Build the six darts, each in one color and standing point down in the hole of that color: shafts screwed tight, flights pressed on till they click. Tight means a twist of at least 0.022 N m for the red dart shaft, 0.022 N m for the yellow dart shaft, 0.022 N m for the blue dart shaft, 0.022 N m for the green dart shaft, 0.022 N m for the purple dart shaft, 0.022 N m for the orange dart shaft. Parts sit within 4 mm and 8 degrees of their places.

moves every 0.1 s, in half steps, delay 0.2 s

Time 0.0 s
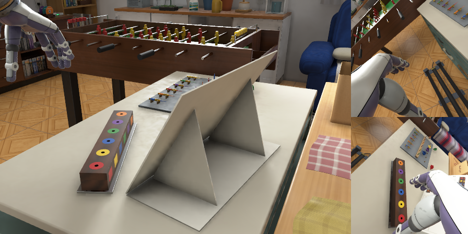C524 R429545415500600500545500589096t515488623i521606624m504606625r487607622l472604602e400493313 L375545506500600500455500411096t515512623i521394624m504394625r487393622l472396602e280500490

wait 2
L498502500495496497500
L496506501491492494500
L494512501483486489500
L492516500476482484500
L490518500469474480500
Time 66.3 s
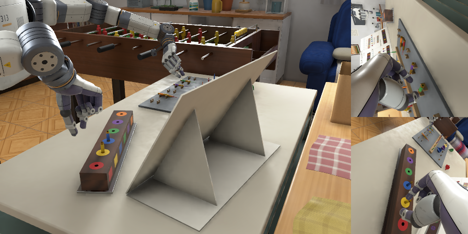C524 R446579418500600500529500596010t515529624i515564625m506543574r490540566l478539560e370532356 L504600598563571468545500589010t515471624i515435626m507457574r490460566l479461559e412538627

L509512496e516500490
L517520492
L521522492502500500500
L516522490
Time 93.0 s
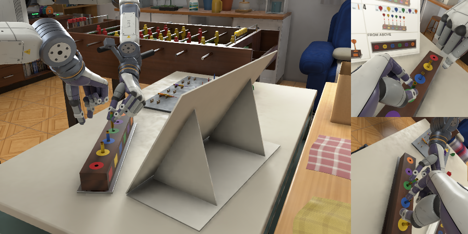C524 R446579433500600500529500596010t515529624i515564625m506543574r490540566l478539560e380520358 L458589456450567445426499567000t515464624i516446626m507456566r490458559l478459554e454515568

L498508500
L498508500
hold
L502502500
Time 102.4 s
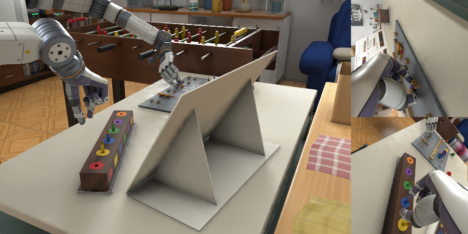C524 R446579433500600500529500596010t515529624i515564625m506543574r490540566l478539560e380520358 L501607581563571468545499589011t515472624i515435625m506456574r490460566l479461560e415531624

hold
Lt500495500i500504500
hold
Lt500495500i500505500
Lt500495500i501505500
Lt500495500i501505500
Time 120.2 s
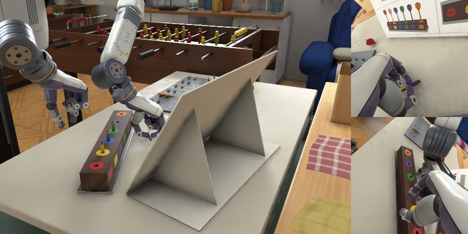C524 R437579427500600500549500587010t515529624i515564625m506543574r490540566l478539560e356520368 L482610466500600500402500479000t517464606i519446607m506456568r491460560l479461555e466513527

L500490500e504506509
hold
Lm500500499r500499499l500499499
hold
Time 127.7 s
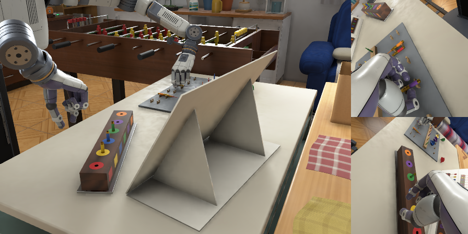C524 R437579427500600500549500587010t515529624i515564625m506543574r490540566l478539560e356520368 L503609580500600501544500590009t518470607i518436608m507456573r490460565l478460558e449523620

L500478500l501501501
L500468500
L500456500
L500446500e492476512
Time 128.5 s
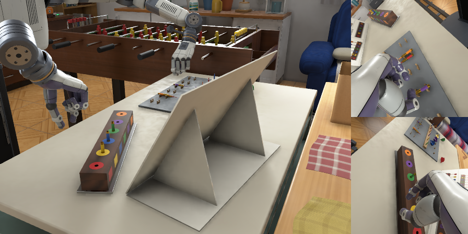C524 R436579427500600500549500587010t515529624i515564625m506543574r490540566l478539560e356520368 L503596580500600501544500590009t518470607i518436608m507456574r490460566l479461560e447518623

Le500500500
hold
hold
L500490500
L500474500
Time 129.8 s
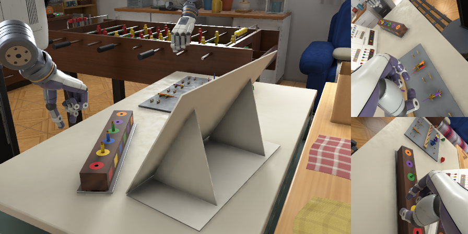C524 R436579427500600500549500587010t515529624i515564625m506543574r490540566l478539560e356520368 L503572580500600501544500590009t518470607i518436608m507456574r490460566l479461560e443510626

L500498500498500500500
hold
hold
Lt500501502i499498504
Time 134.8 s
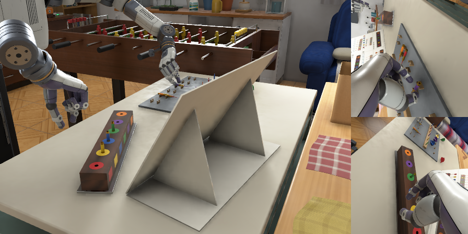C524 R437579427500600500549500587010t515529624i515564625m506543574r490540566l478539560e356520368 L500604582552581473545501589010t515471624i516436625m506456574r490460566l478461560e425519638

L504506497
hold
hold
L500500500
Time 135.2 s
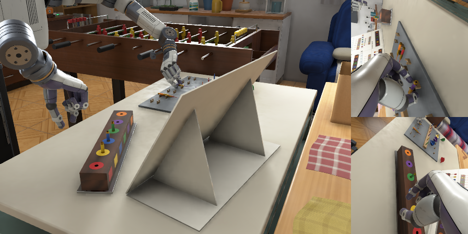C524 R437579427500600500549500587010t515529624i515564625m506543574r490540566l478539560e356520368 L501606581552581473545501589010t515471624i516436625m506456574r490460566l478461560e427520637

hold
Lt500496500i500504500
hold
Li500504500
Lt500497500i500505500
Lt500497500
Li501505500
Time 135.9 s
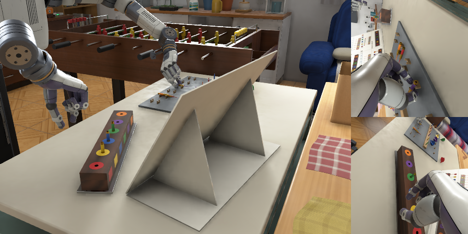C524 R437579427500600500549500587010t515529624i515564625m506543574r490540566l478539560e356520368 L501606581552581473545501589005t515468624i516439625m506456574r490460566l478461560e427520637

Lt500497500i501505500
Lt500497500i501505500
Lt499500500i500501499
Lt500497499i500505498m500500499r500500499l501500499
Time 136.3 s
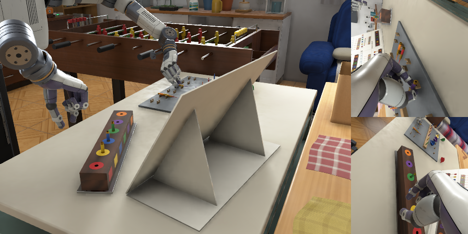C524 R437579427500600500549500587010t515529624i515564625m506543574r490540566l478539560e356520368 L501606581552581473545501589000t515465624i516444626m506456574r490460566l478461560e427520637

Lt501495498i501506497m500500497r500500497l501500497
L500496500t501494498i501506498
L500490500m500500497r500500497
L500478500m500500497r500500497l500500498
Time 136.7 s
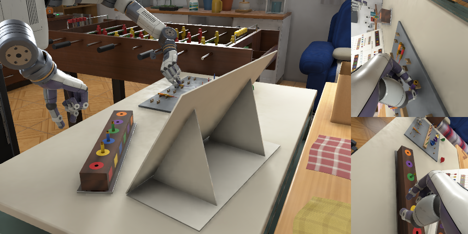C524 R437579427500600500549500587010t515529624i515564625m506543574r490540566l478539560e356520368 L501606581552581473545501589000t515465624i516446625m506456573r490460565l479461559e427520637

L500470500m500500497l500500498
L500468500m500500497r500499498l500499498
L500472500
L500484500
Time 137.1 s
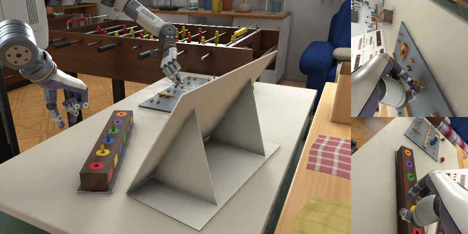C524 R437579427500600500549500587010t515529624i515564625m506543574r490540566l478539560e356520368 L501603581552581473545501589000t515464624i516446625m506456569r490460561l479461556e425519637

Lm500500498r500499499l500499499
hold
hold
L496494491503500504500
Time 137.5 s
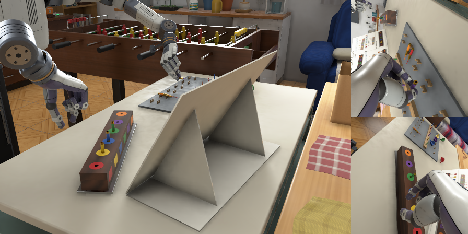C524 R436579427500600500549500587010t515529624i515564625m506543574r490540566l478539560e355520368 L501599581552581473545501589000t515464624i516446625m506456567r490459560l478459554e424518638

L493484477504498509500
L487470458507494515500
L479460439508492521500
L474448424512490526500
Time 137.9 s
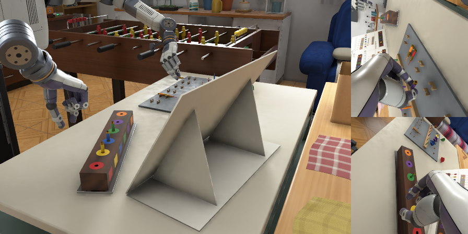C524 R437579427500600500549500587010t515529624i515564625m506543574r490540566l478539560e356520368 L500597578549583475544501590000t515464624i516446625m506456566r490459559l478459554e424518638

L472442414513490532500
L472444412515488534500e545484479
L471452410513488534500e553482471
L471464410513488534500e562482463
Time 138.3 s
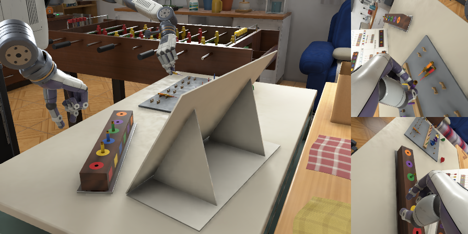C524 R436579427500600500549500587010t515529624i515564625m506543574r490540566l478539560e356520368 L494586563533593485538501592000t515464624i516446625m506456566r490459559l478459554e427516637

Re500502500 L469478410511488534500e564484454
L469488408512488536500
L469496410510488537500
L471500408509488535500
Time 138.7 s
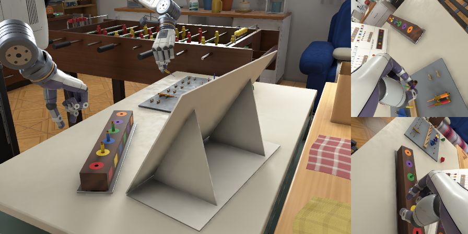C524 R436579427500600500549500587010t515529624i515564625m506543574r490540566l478539560e356520368 L487580544511599496530501595000t515464624i516446625m506456566r490459559l478459554e440513629

L469500408509488535500e563492430
L469500410507488535500e559496429
Re502492500 L471500410505486536500e552502426
L471502410505486536500e548510427
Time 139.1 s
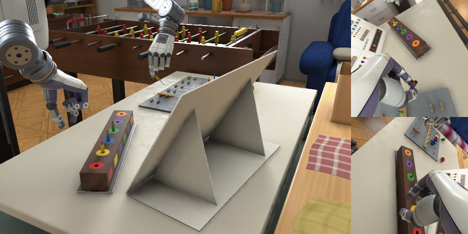C524 R437579427500600500549500587010t515529624i515564625m506543574r490540566l478539560e356520368 L480580526485599503522500598000t515464624i516446625m506456566r490459559l478459554e454511616

Re498506500 L469504410505488536500e541514422
L469502410503488536500e538518425
L470508412503488536500e533526424
L470508412503488536500
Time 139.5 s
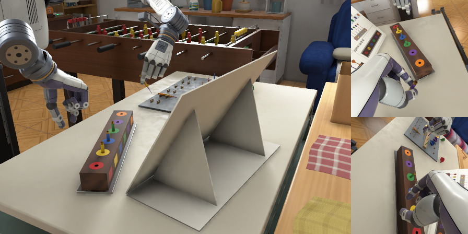C524 R437579427500600500549500587010t515529624i515564625m506543574r490540566l478539560e356519368 L473580507460591505513501599000t515464624i516446625m506456566r490459559l478459554e464512600

L470516412503488536500
L470518412501488536500e511566436
L470520412499488535500e504584438
L469520421501488533500e495588446
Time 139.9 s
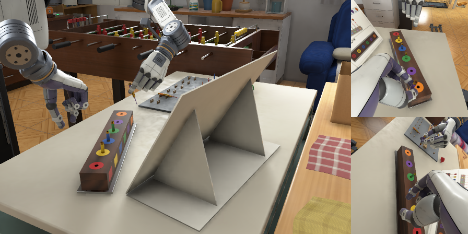C524 R437579427500600500549500587010t515529624i515564625m506543574r490540566l478539560e356520368 L466582488437578503504500600000t515464624i516446625m506456566r490459559l478459554e470519585

L476516433500490529500e492568451
L482512453500492520500e493546465
L487506468500494512500e494530479
hold
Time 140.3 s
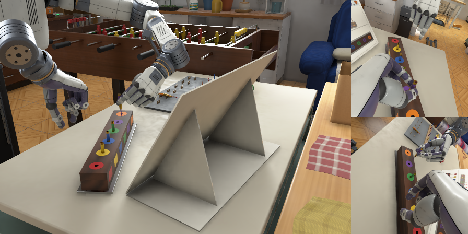C524 R437579427500600500549500587010t515529624i515564625m506543574r490540566l478539560e356520368 L460585474422563498497500600000t515464624i516446625m506456566r490459559l478459554e470535572

L499500496
L500500500498500500500
hold
L500500500500500500500
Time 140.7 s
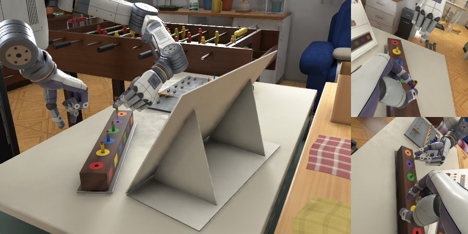C524 R437579427500600500549500587010t515529624i515564625m506543574r490540566l478539560e356520368 L459585470419558496495499600000t515464624i516446625m506456566r490459559l478459554e469539569

hold
L500502500
L500506500
L500512500
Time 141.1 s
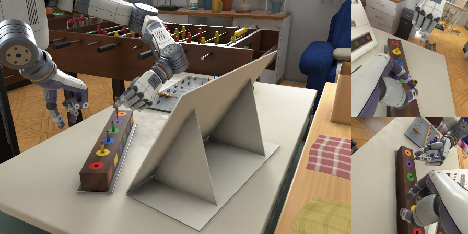C524 R437579427500600500549500587010t515529624i515564625m506543574r490540566l478539560e356520368 L459585470419558496495500600000t515464624i516446625m506456566r490459559l478459554e469539569

L498516498502500500500
L498520498
L500518500
L500514502
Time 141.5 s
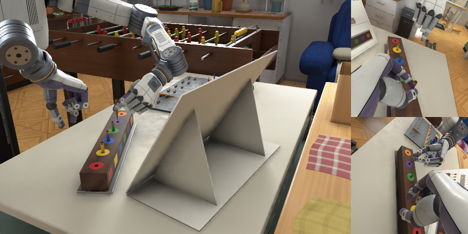C524 R437579427500600500549500587010t515529624i515564625m506543574r490540566l478539560e356520368 L458588470419558496495499600000t515464624i516446625m506456566r490459559l478459554e469540569

L500508500
L500504500
hold
hold
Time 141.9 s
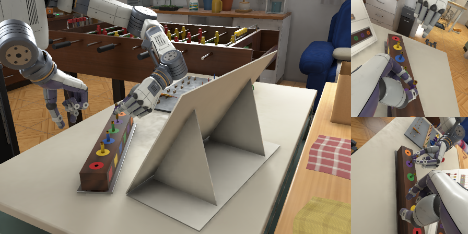C524 R437579427500600500549500587010t515529624i515564625m506543574r490540566l478539560e356520368 L458590470419558496495499600000t515464624i516446625m506456566r490459559l478459554e468542568

L500502500t501495499i500504499
hold
L500506500
L500508500
L500508500
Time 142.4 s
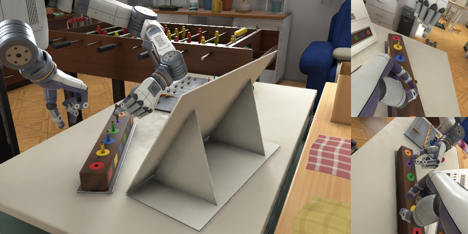C524 R437579427500600500549500587010t515529624i515564625m506543574r490540566l478539560e356520368 L458591470419559496495499600000t515464624i516445626m506456566r490459559l478459554e468542568

L500506500
hold
hold
hold
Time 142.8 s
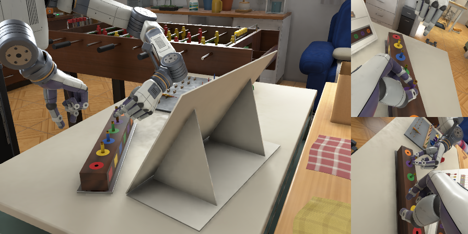C524 R437579427500600500549500587010t515529624i515564625m506543574r490540566l478539560e356520368 L458592470419558496495499600000t515464624i516445626m506456566r490459559l478459554e468543568

L500500500498500498500
L500502500497500496500
L500506500497500496500
L500510500498500498500
L500514500
L500514500
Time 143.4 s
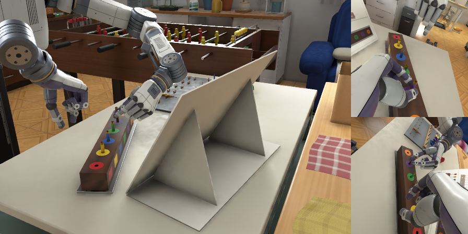C524 R437579427500600500549500587010t515529624i515564625m506543574r490540566l478539560e356520368 L458593470420560496495501600000t515464624i516445626m506456566r490459559l478459554e468544568

L500514500
L500510500
L500506500
hold
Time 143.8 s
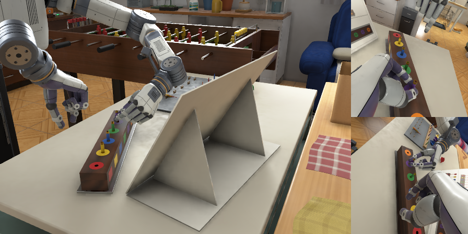C524 R437579427500600500549500587010t515529624i515564625m506543574r490540566l478539560e356520368 L459596470420560495495501600000t515464624i516445626m506456566r490459559l478459554e467546568

hold
Lt500498499i500503499
Lt499500500i500501500
Lt500502500i500498500
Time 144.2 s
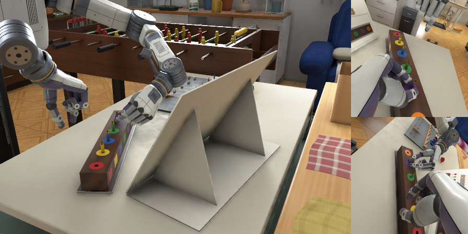C524 R437579427500600500549500587010t515529624i515564625m506543574r490540566l478539560e356520368 L459596470420560495495501600000t516464624i516445626m506456566r490459559l478459554e467546568

Lt500504500i500496500
Lt500508500i499490499m500500502r500500502l500501501
Lt500509500m500499503r500500503l501502503
Lt499507501i499494500m500499504r500500504l500501504
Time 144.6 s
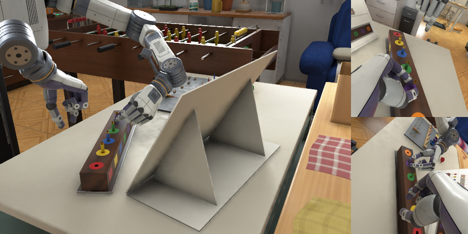C524 R436579427500600500549500587010t515529624i515564625m506543574r490540566l478539560e356520368 L459596470420560495495501600001t516466624i516443626m506456566r490459559l478459554e467546567

Lt499505500m500499504l500501504
Lm500500502r500500502l500500502
Lt499502500m500500502r500500502l500500502
Lm500500502l501500501
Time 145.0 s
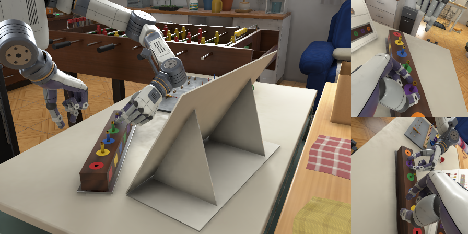C524 R436579427500600500549500587010t515529624i515564625m506543574r490540566l478539560e356520368 L459596470420560495495501600014t516474624i515435625m506455570r490459563l478460557e467546567

Lt499498501m500501503r500501502
L502496502t499497500i500504499r500501501
L506488501t500494499i501506498m500501498r500500498l500500498e504488501
L515476501t500494499r500500497e506482501
L520464500t500499500i500497501m500500501r500500501l500500501e508478500
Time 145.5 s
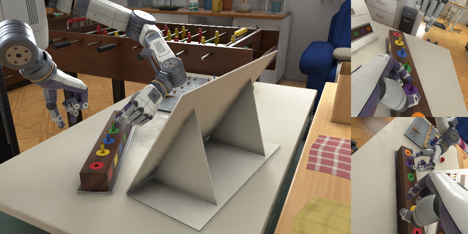C524 R437579427500600500549500587010t515529624i515564625m506543574r490540566l478539560e356520368 L459596470420560495495501600013t515474625i515435625m507456573r490460566l479461559e467546568

L523460501r500500502e508478500
L518468500l500500502e506482501
L512480500
L504492501
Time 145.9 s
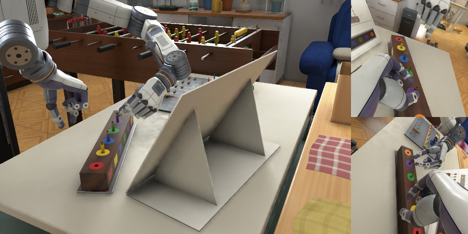C524 R436579427500600500549500587010t515529624i515564625m506543574r490540566l478539560e356520368 L462590470420560495495501600009t515470624i516437625m507457573r490460565l479461559e468542568

hold
hold
hold
R504504507500498500500 L501502506499500496500
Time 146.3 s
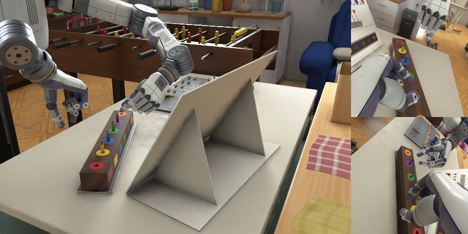C524 R437579427500600500549500587010t515529624i515564625m506543574r490540566l478539560e356520368 L464587470420560495495501600010t515471624i516435626m507457574r490459566l478461560e469540568

R508508517500496500500 L503502514498502490500
R514516530500490500500 L506502527499506484500
R521520543500486500500 L507502542499508476500
R528526557500484500500 L509504551500508469500
R532530565500482500500 L510506559499510465500e499464555
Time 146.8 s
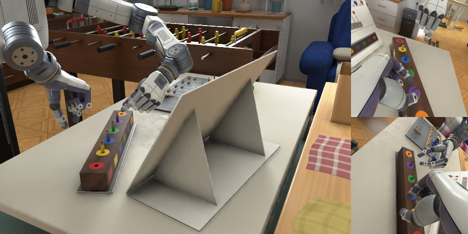C524 R438581430500600500546500589010t515529624i515564625m506543574r490540566l478539560e359522368 L464588473424565496497502600010t515471624i516435626m507457574r490459566l478461560e469539571

R531530561500482500500 L511508561499510465500
R525524550500484500500 L511506561499510464500
R518518537500488498500 L509506562499510464500
R511510522 L507506562499512464500
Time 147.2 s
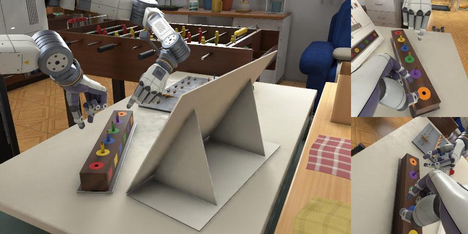C524 R444586443499600500535500594010t515529624i515564625m506543574r490540566l478539560e374528370 L467590485441581500504503600010t515471624i516435626m507457574r490459566l478461560e469533582

R504504511500498500500 L507508562497512464500
L509508562495510464500e477476564
R500500500 L509510563495510464500e474474563
L509508563495510464500e470480561
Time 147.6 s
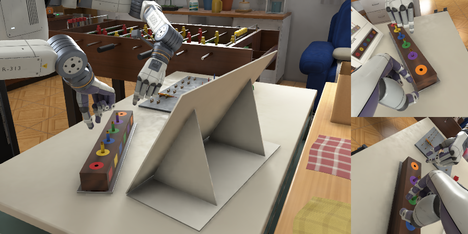C524 R447589448500600500530500595010t515529624i515564625m506543574r490540566l478539560e381531372 L470592498464593502512502599010t515471624i516435626m507457574r490459566l478461560e465528594

L507508562495512464500
L507510564495512464500
L509510562493510465500
L509512563491510465500
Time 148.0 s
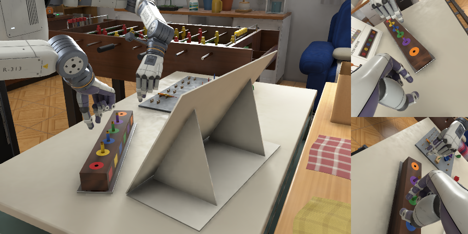C524 R447589448500600500530500596010t515529624i515564625m506543574r490540566l478539560e381531372 L472594511490600500520502598010t515471624i516435626m507457574r490459566l478461560e459524608

L508512566491510465500
L508512566491510465500
L509512563489510466500
L509512563489512466500
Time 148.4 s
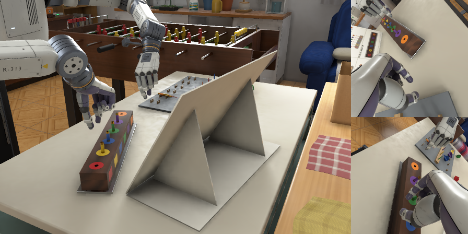C524 R447589448500600500530500596010t515529624i515564625m506543574r490540566l478539560e381531372 L475596524516599494528501596010t515471624i516435626m507457574r490459566l478461560e448524621

L509512563489512466500
L509512563487510466500
L509514565485510468500
L509514563485510468500
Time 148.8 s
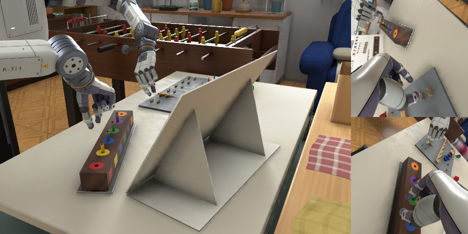C524 R447589448500600500530500596010t515529624i515564625m506543574r490540566l478539560e381531372 L478598537539591484536501593010t515471624i516435626m507457574r490459566l478461560e434523632

L510514559487510468500
L509512551490510471500
L508508537492508481500
L507506523495504487500
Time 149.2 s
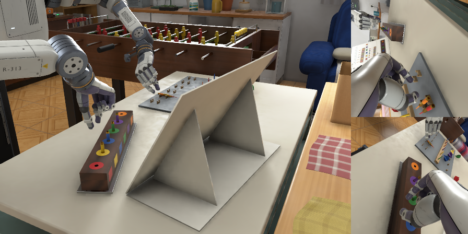C524 R447589448500600500530500596010t515529624i515564625m506543574r490540566l478539560e381531372 L480600549556578473542502591010t515471624i516435626m507457574r490459566l478461560e422521639

L504502509
L501500504
hold
hold
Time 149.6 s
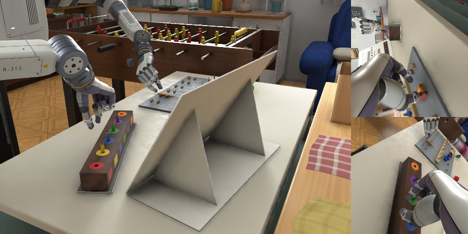C524 R447589448500600500530500596010t515529624i515564625m506543574r490540566l478539560e381531372 L482601555563571468545500589010t515471624i516435626m507457574r490459566l478461560e419520640

L504506497
L509510494
L516516490
L520518490
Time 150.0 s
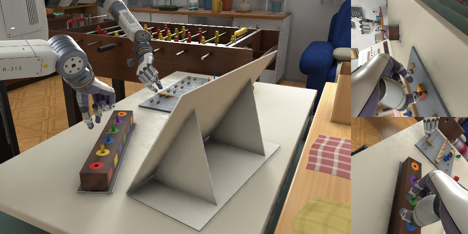C524 R447589448500600500530500596010t515529624i515564625m506543574r490540566l478539560e381531372 L482602554563571468545500589010t515471624i516435626m507457574r490459566l478461560e419520640

L518518490
L513516493
L509510496
L505506497
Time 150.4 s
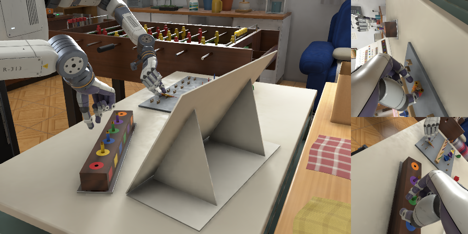C524 R447589448500600500530500596010t515529624i515564625m506543574r490540566l478539560e381531372 L486605553563571468545500589010t515471624i516435626m507457574r490459566l478461560e422524638

hold
hold
hold
Lt501495500i500506500
hold
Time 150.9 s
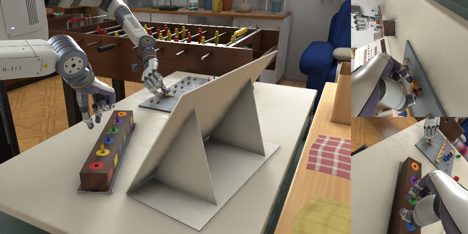C524 R447589448500600500530500596010t515529624i515564625m506543574r490540566l478539560e381531372 L487606552563571468545500589011t514471624i516435626m507457574r490459566l478461560e424525638

Li500506500
Lt502495500i501506500
Lt502495500i501506500
Lt502494500i501506500
